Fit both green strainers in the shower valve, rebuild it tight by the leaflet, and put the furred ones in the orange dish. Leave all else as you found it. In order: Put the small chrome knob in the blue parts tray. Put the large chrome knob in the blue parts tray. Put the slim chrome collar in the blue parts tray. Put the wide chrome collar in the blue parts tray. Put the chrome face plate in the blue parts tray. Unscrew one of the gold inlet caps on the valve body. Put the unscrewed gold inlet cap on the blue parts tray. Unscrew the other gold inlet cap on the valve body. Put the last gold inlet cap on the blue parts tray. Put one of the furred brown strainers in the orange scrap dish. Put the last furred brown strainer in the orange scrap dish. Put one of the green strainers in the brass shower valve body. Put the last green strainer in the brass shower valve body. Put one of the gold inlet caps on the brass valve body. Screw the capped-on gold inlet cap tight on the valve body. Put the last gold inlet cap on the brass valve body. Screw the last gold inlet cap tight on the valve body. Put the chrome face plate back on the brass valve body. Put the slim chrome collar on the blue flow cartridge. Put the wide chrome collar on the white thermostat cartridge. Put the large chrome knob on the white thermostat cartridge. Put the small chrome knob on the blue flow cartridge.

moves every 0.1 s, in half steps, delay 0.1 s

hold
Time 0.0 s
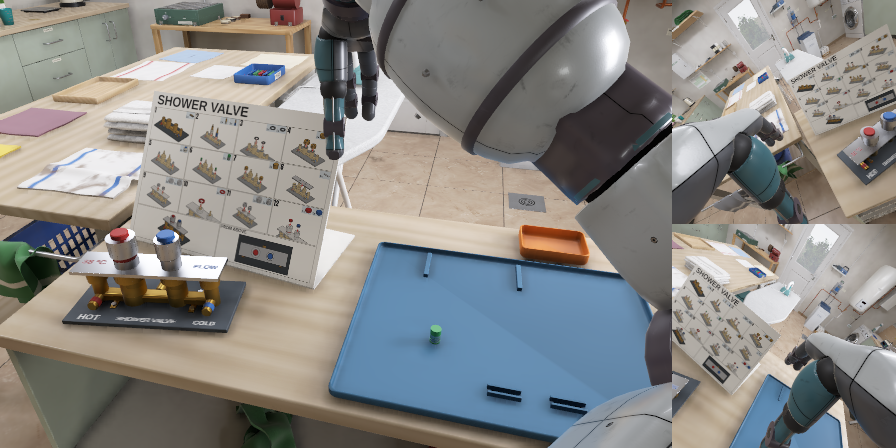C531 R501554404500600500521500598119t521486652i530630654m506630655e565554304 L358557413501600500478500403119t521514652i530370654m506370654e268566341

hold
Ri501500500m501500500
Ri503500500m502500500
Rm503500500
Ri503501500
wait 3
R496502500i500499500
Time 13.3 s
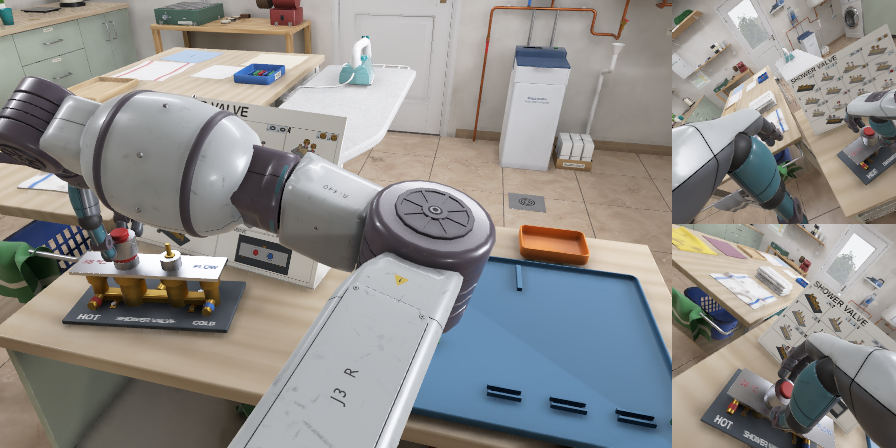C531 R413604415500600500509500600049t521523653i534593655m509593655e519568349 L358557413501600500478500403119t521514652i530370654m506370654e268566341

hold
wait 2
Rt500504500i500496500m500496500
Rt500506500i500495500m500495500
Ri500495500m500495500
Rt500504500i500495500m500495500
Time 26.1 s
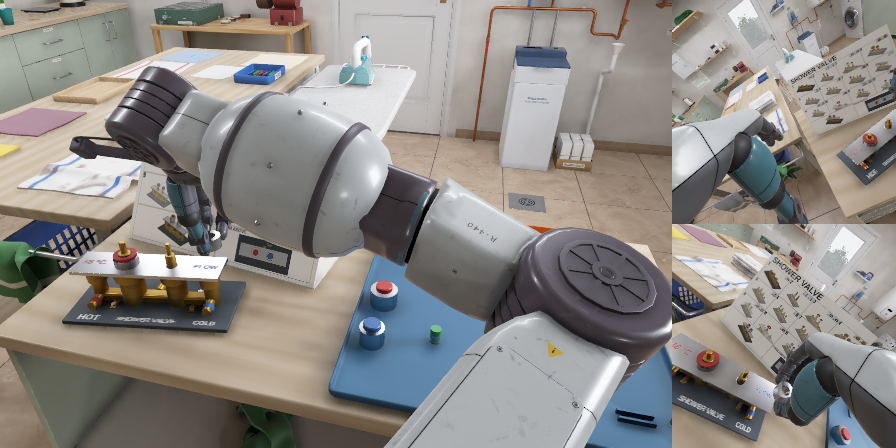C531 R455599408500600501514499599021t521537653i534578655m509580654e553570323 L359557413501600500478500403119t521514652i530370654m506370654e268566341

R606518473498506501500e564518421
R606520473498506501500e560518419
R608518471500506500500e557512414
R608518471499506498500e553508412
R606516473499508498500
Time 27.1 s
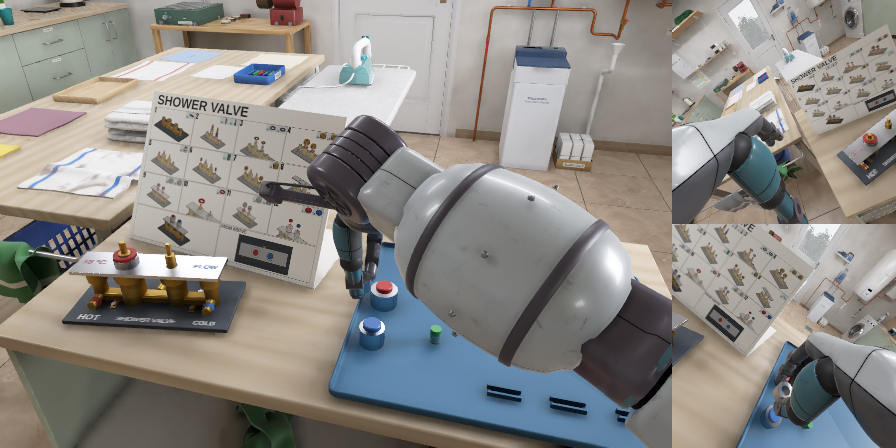C531 R511609394500600500525500597021t521537653i534578655m509580654e579577278 L358557413501600500478500403119t521514652i530370654m506370654e268566341

R606516473500506500500
R606518473500506500500
R604522474500506500500
R594540476
R577558479e508504438
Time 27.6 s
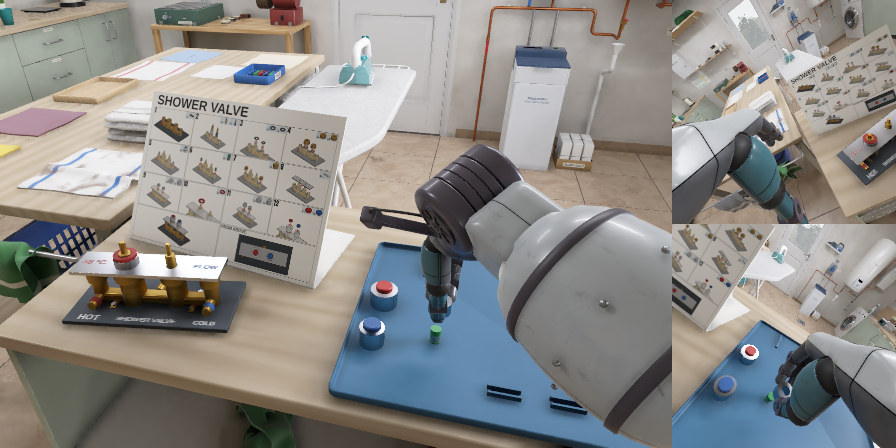C531 R541616387499600500530500596021t521537653i534578655m509580654e583579258 L358557413501600500478500403119t521514652i530370654m506370654e268566341

R546570487e503508460
R518568495e501510480
R503552501
R498532501501500497500
R498512501t505523493m499489496
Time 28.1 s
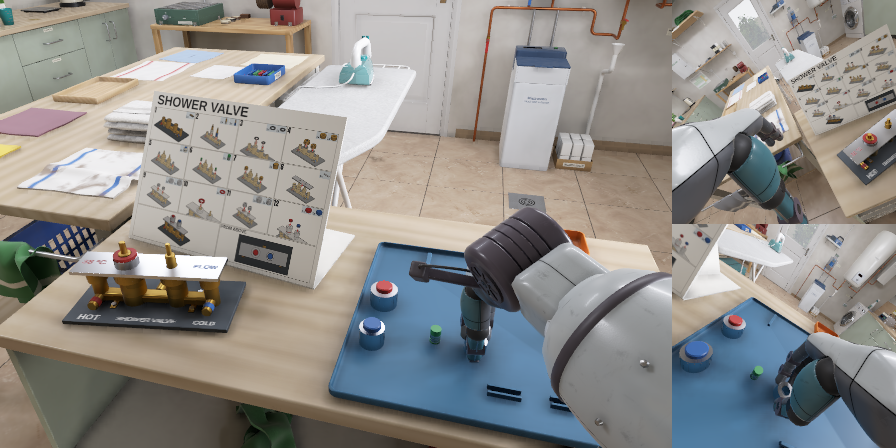C531 R547630385500600500530500596021t521537653i534578655m509580654e584581253 L358557413501600500478500403119t521514652i530370654m506370654e268566341

hold
hold
hold
Rt503518495i498491497m500492497
R500502500t501506499i499497499m500497499
Rt500499500i500501500m500501500
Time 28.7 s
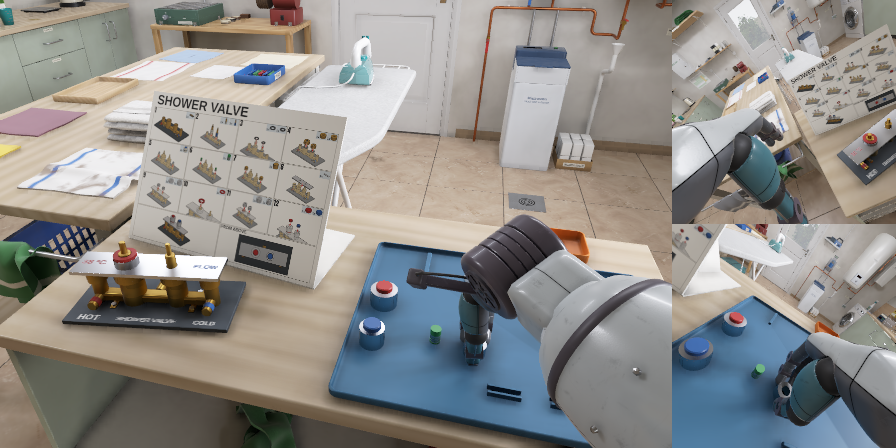C531 R547630385500600500529500596023t521536653i534578655m509580654e584581252 L358557413501600500478500403119t521514652i530370654m506370654e268566341

hold
R499500498m500501500
Rt500499500i500501500m500501500
R500496500t500497500i500503500m500503500
R500490500t500493500i500509500m500507500
R498470501t500491500i500511500m500510500
R494450502i500508500m500506500
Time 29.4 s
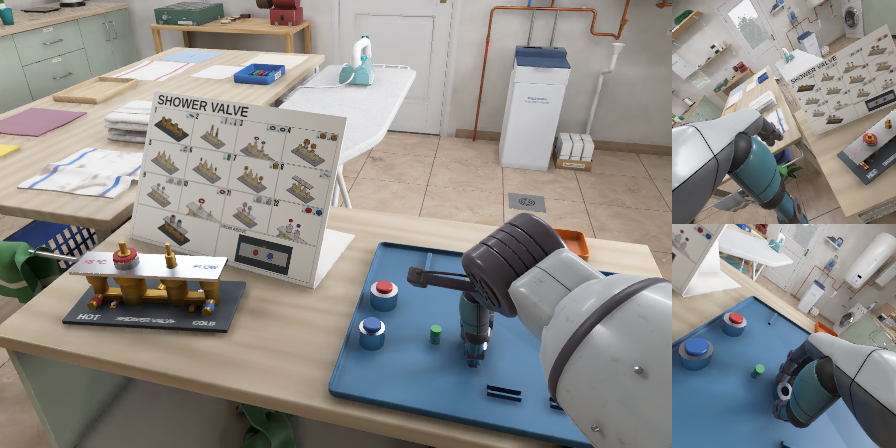C531 R547629385500600500530500596035t521530653i534585655m509586654e584580253 L358557413501600500478500403119t521514652i530370654m506370654e268566341

R469436508t500497500i500503500
R440434514
R414450522500498500500e492486562
R400468526498496501500
R394478527498494501500
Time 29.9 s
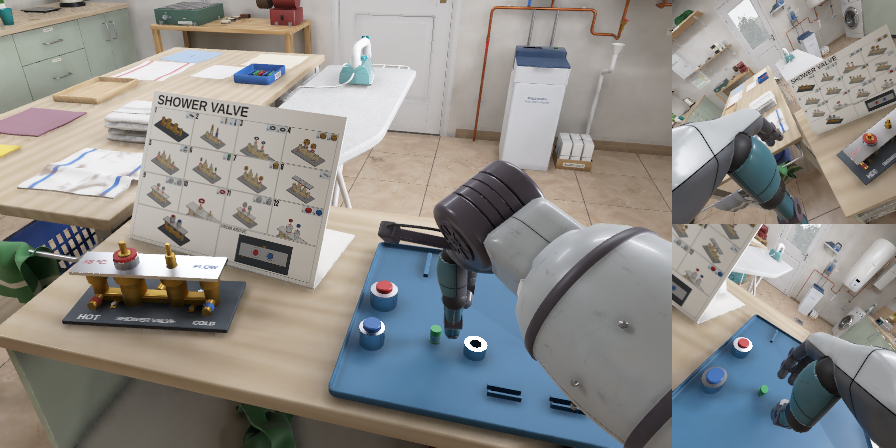C531 R534614388500600501529499596045t521526653i534591655m509591654e582578264 L358557413501600500478500403119t521514652i530370654m506370654e268566341

R393482526500494500500
R393480526500494500500e479490582
R393480526500494500500
R393480526
R393482526500496500500
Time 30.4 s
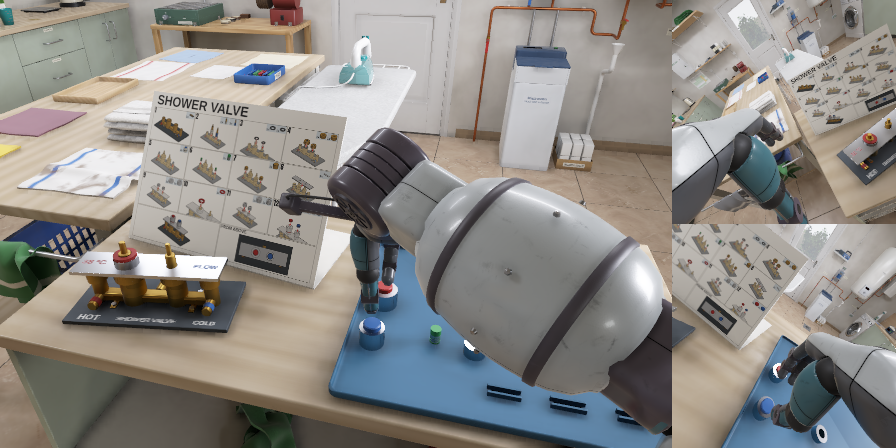C531 R506609394500600500524500597045t521526653i534591655m509591654e576577287 L358557413501600500478500403119t521514652i530370654m506370654e268566341

R394480527500494500500e462488589
R396480526500494500500e458484586
R395480525500494500500e450486589
R393480526500494500500e446484587
R393480526500494500500e442482584
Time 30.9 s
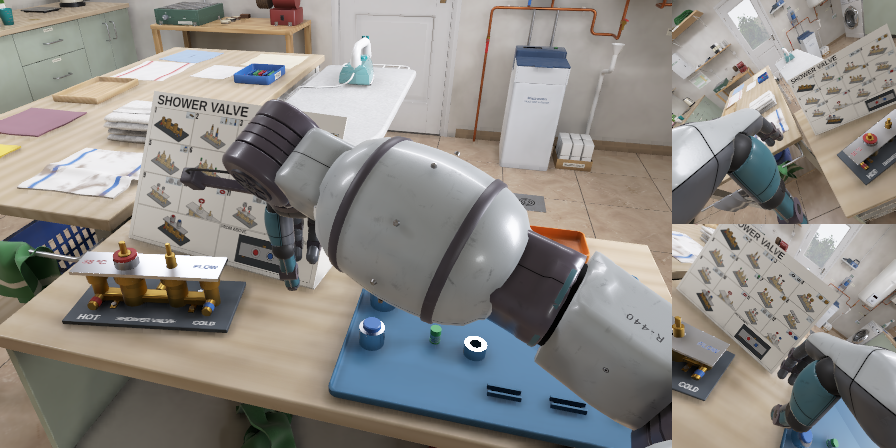C531 R478604401500600500519500598045t521526653i534591655m509591654e563573310 L358557413501600500478500403119t521514652i530370654m506370654e268566341

R393480526e439482582
R395482525500496500500e435484580
R393480526501494502500e430482576
R395480525501494502500e427480571
R395480525500494500500
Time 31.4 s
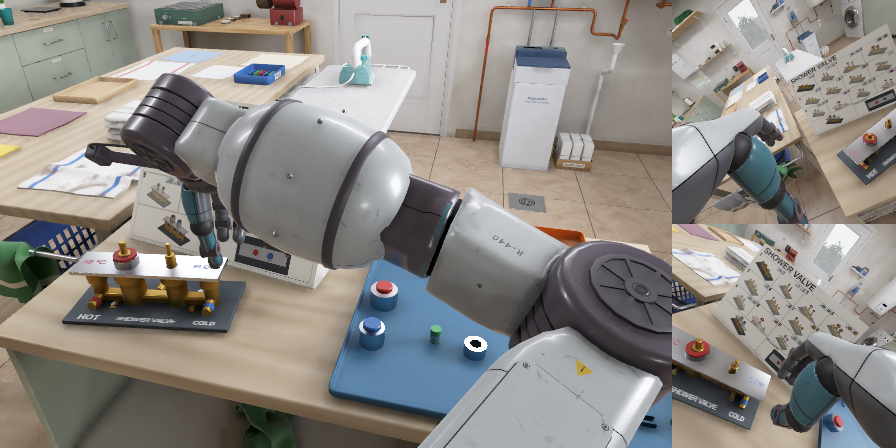C531 R447598408500600500515500599045t521526653i534591655m509591654e545568331 L358557413501600499478500403119t521514652i530370654m506370654e268566341

R395482525500494500500
R395482525e418484562
R399482524503496501500e419478555
R408482523503494501500e425480546
R428486518
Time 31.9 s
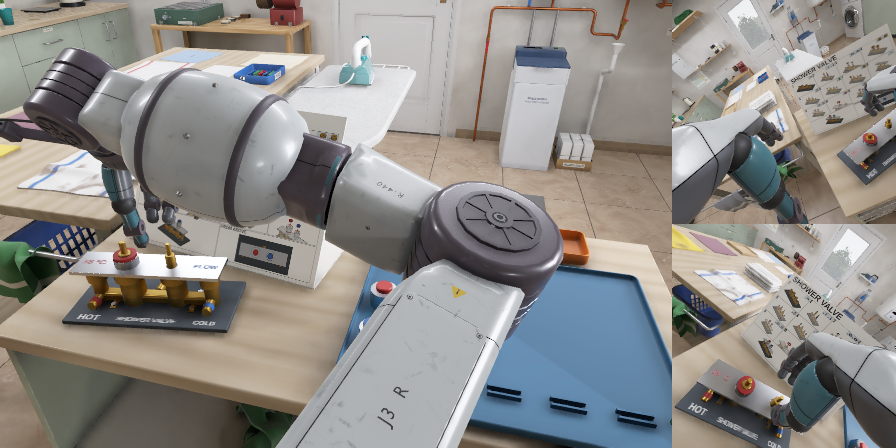C531 R423594413500600500511500599045t521526653i534591655m509591654e524563346 L358557413501600499478500403119t521514652i530370654m506370654e268566341

R450492511
R473496506
hold
R500500500500498500500
R502500499
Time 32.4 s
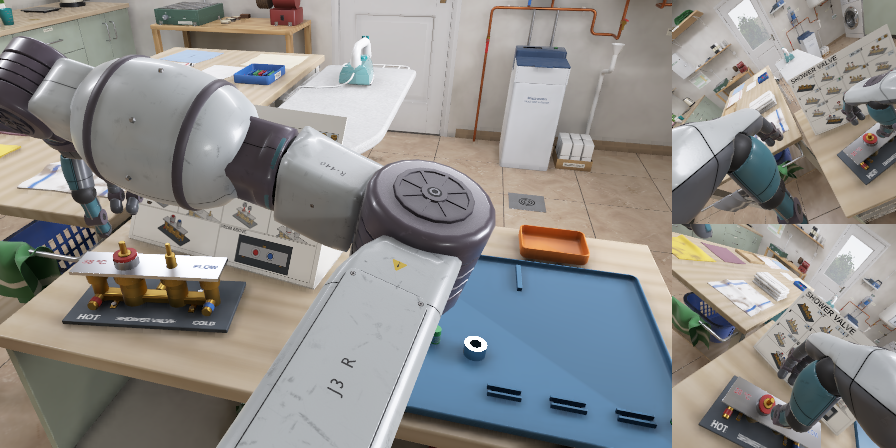C531 R413592415500600500509500600045t521526653i534591655m509591654e518563349 L358557413501600500478500403119t521514652i530370654m506370654e268566341

hold
R500504500
R500526500
R499552498
R499570498e509536499
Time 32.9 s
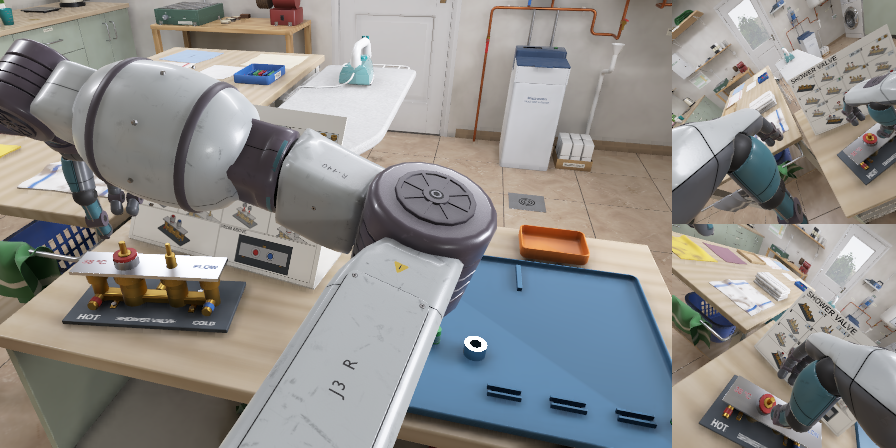C531 R413596415500600500508500600045t521526653i534591655m509591654e518566349 L358557413501600500478500403119t521514652i530370654m506370654e268566341

R500574500e504530500
R500556500
R499538498
R500516500
hold
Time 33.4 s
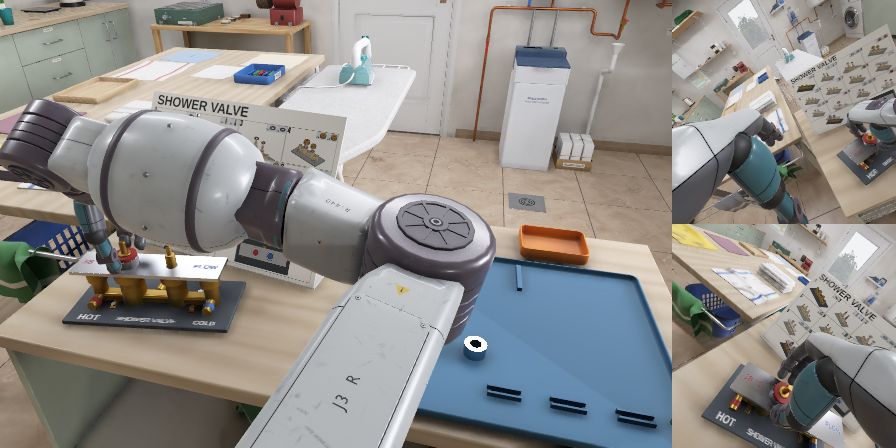C531 R413610415500600500508500600045t521526653i534591655m509591654e519572349 L358557413501600500478500403119t521514652i530370654m506370654e268566341

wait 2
Rt501505500i500495500m500497500
Rt501506500i500494500m500496500
Rt500506500i500494500m500496500
Rt500505500i500494500m500496500
Rt500504500i500494500m500496500
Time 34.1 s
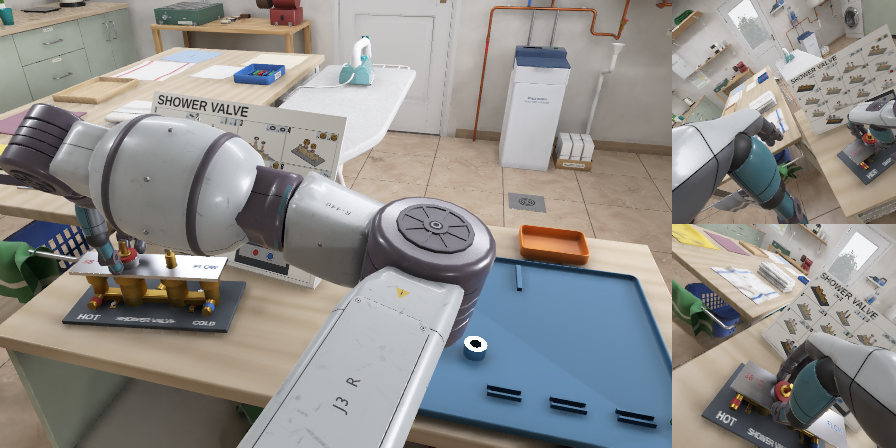C531 R413610415500600500509500600034t521531653i534584655m509587654e519572349 L358557413501600500478500403119t521514652i530370654m506370654e268566341

Rt500499500i500497500m500496501
Ri499499499m500496500
Rt500505499i499496499m500499500
Rt501516497i499492498m500497498
Rt502520495i499490498m500495497
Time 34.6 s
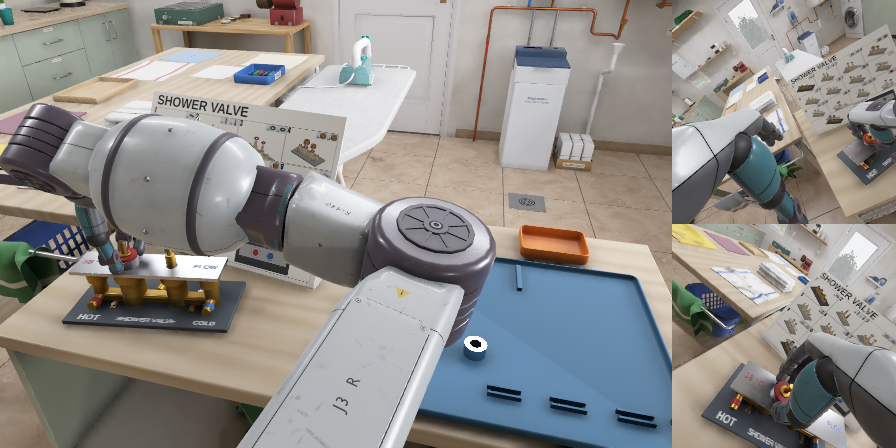C531 R413610415500600500509500600030t521531653i534581655m509583655e519572349 L358557413501600500478500403119t521514652i530370654m506370654e268566341

R500496500m500494497
R500488500i498490497m500493497
R500476500i498489497m500492498
R500466500t502517496
R500454500t503518495
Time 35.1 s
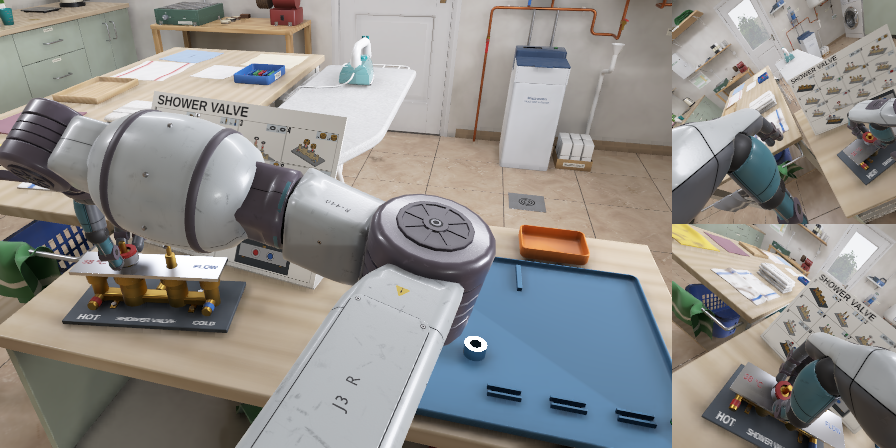C531 R413607415500600500509500600028t521534653i534581655m509583654e519570349 L358557413501600500478500403119t521514652i530370654m506370654e268566341

R500440500t503519495m499492497e497468499
R500448500i499489497e499470498
R500474500t503520495m499491497e497482499
R500494500i498488497
hold
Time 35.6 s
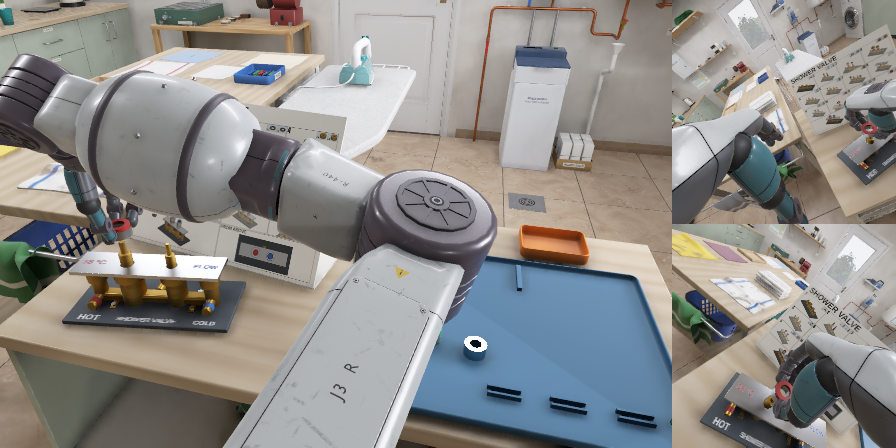C531 R413596415500600500508500600027t521534653i535580655m508583654e518564349 L358557413501600500478500403119t521514652i530370654m506370654e268566341

Rt503521494
R512500500t503522494
R536500496500502500500i498487496m500490496
R566502496500504500500t504523493
R593502493500504500500e570506457
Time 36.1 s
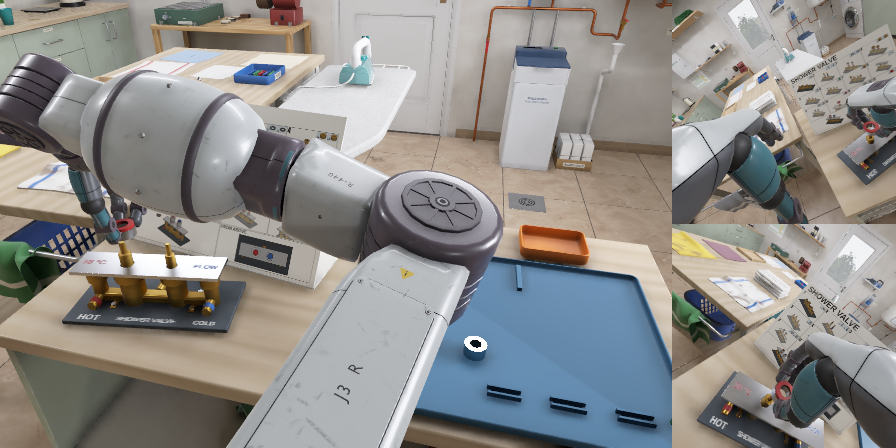C531 R418597415500600500509500600027t521534653i534580655m508583654e524566346 L358557413501600500478500403119t521514652i530370654m506370654e268566341

R606502491500504500500e583508447
R611502491500504500500e582510443
R611508491498504501500e578516440
R609508492500504500500e577510434
R608514490500504500500
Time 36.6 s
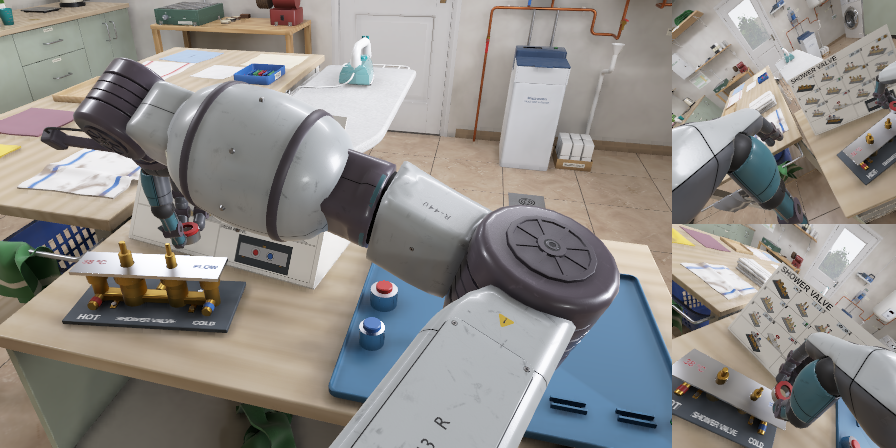C531 R445598413500600500513500599027t521534653i534580655m509582654e545569331 L358557413501600500478500403119t521514652i530370654m506370654e268566341

R608516490500506500500
R609518492
R607518493499504498500e558512432
R609518492497504499500e556508428
R608516490500506500500e550514430
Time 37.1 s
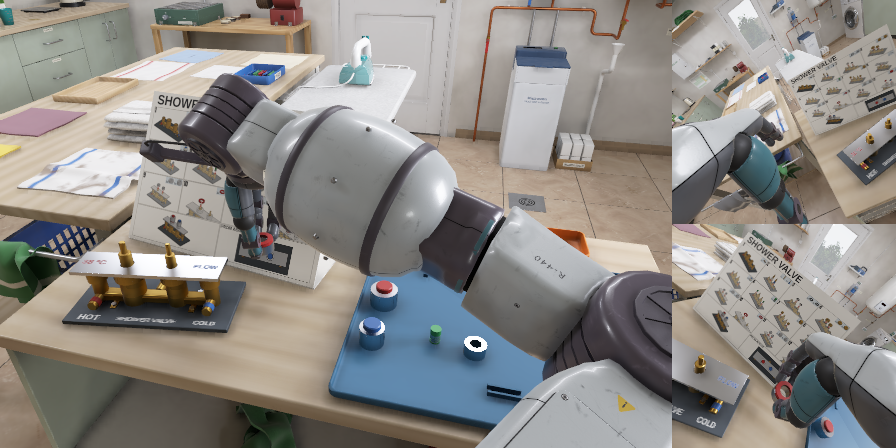C531 R474602411500600500517500599027t521534653i534580655m509582654e561573313 L358557413501600500478500403119t521514652i530370654m506370654e268566341

R608516490500506500500e546514430
R608520490e541510431
R609518492500504500500e538512430
R608518490500504500500e536512430
R608518490500506500500e532512432
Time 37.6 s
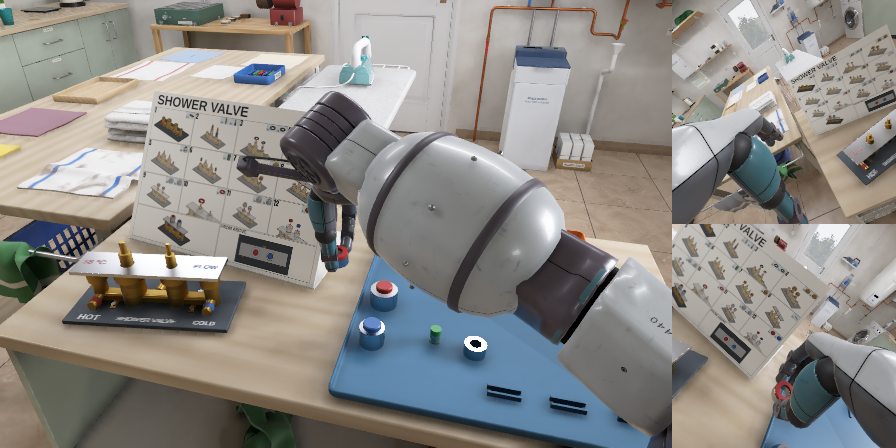C531 R502607409500600500521500598027t521534653i534580655m509582654e572576295 L358557413501600500478500403119t521514652i530370654m506370654e268566341

R609516492e527506438
R609518492500504500500e526506436
R608518490500504500500e522506438
R608518490500504500500e518506446
R608518490502504499500e516506447
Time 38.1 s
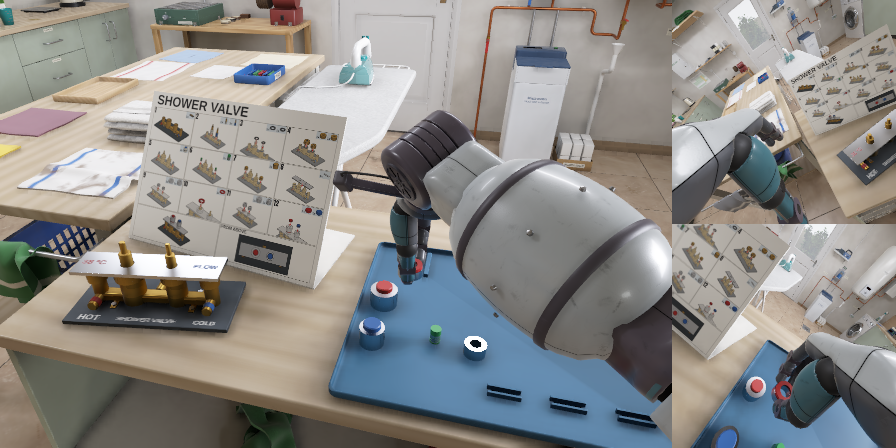C531 R530611407499600500524500597027t521534653i534580655m509582654e578578279 L358557413501600500478500403119t521514652i530370654m506370654e268566341

R601530490e514508451
R587550492
R562566496
R529572498
R507560500
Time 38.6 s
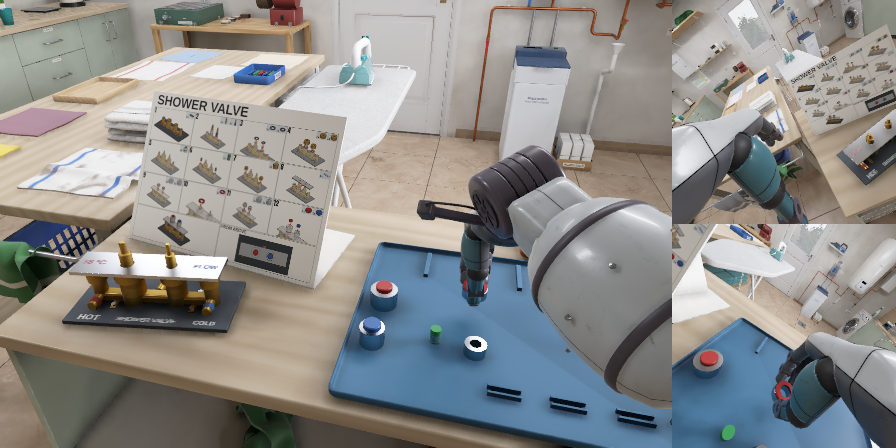C531 R553625406499600500526500597027t521534653i534580655m509582654e581582270 L359557413501600500478500403119t521514652i530370654m506370654e268566341

R500540500
R500518500
hold
R500506500
hold
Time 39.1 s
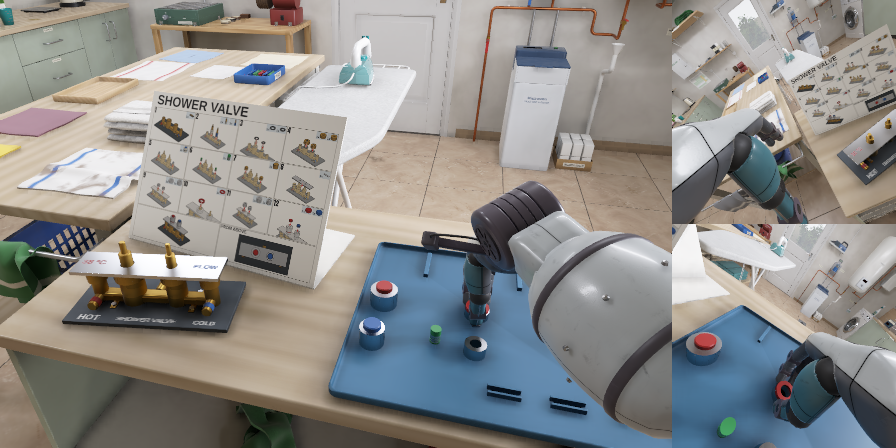C531 R553630406500600501526499597028t521534653i534580655m509583654e581584270 L358557413501600500478500403119t521514652i530370654m506370654e268566341

hold
R500504500t502512497i499494498m500495498
R500502500t501500500i500499500m500499500
Rt500499500i500501500m500501500
hold
Rt500500499i500501500m500501500
R499500498t500499500i500501500m500501500
R500496500t500496500i500505500m500505500
R500488500t500491500i499511499m500510500
R498468501t500490500i499513499m500512500
